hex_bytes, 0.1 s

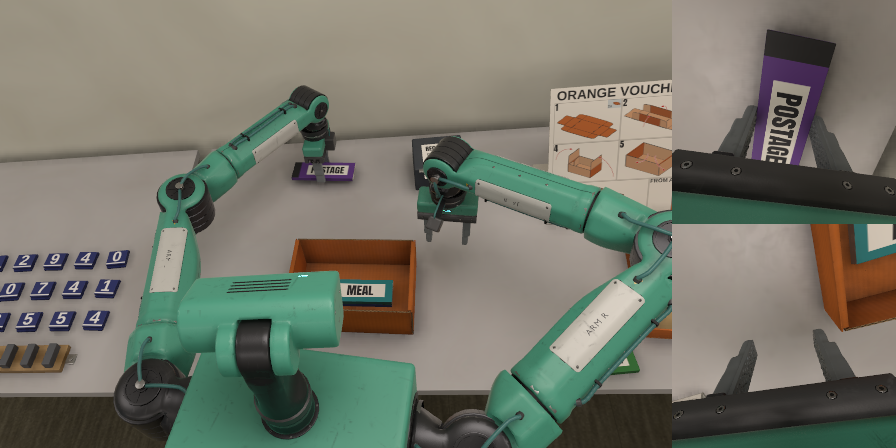R 98 947 739, 0 100 0, -98 0 21, 60. L -177 1044 1067, 0 100 0, 15 0 99, 55. Base. Camera 1070, -10 76 64, 99 14 0

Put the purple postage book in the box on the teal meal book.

8008008008008008007447F97EA71D8008008008D7800800800
